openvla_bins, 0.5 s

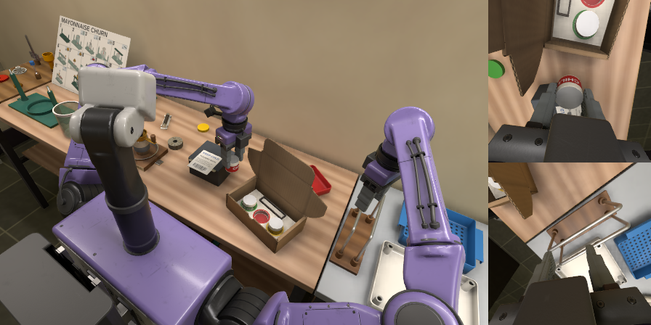R 299 88 689, -6 73 69, 81 -36 46, 49. L -35 -9 866, -6 72 69, -74 43 -52, 40. Base. Camera 721, 6 -72 -69

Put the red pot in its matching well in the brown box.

128 128 128 128 128 128 133 182 186 87 128 128 128 103 128 128 128
